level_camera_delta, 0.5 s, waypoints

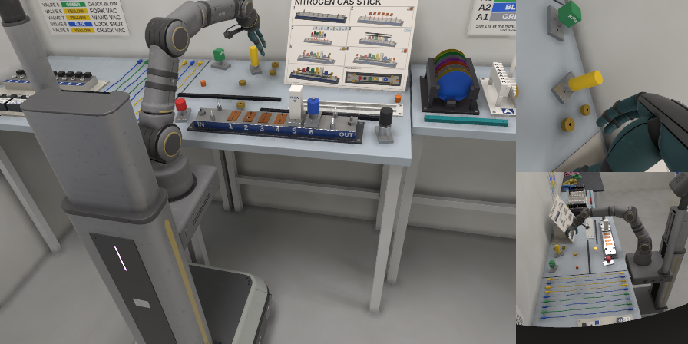R -34 521 1354, 36 93 1, -3 0 100, 53, tips 13 7 105, 18 72 106, 3 72 106. Base. Camera 1509, -6 62 79, 100 9 0

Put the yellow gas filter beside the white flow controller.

R460518637503486482500t500500500i500500500m500500500 B500500500
